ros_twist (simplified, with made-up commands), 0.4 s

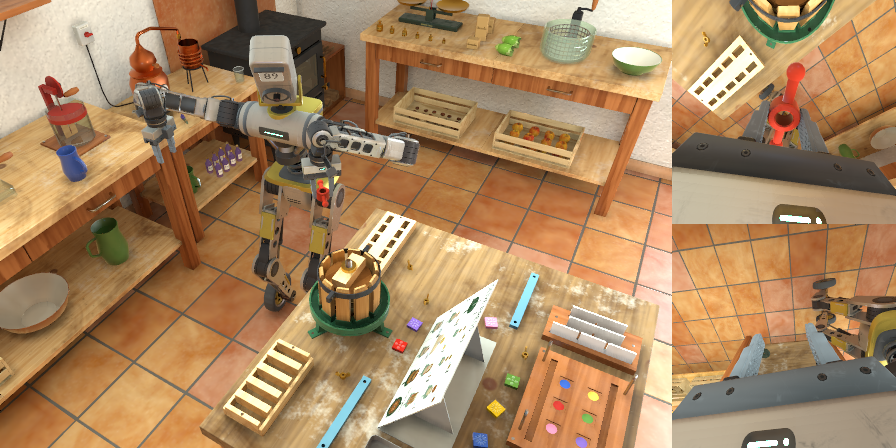R 342 -291 352, 0 0 -100, -100 0 0, 58. L 340 293 352, 0 0 -100, 55 -84 0, 40. Base. Camera 1476 867 1358, -68 -32 -67, -40 92 -3

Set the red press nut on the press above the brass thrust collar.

right_twist: {linear: {x: 0.000, y: 0.000, z: 0.000}, angular: {x: 0.00, y: 0.00, z: 0.00}}
right_gripper: {position: 0.058}
left_twist: {linear: {x: 0.001, y: -0.002, z: -0.001}, angular: {x: 0.00, y: 0.00, z: 0.00}}
left_gripper: {position: 0.030}
cmd_vel: {linear: {x: 0.087, y: 0.005}, angular: {z: 0.240}}
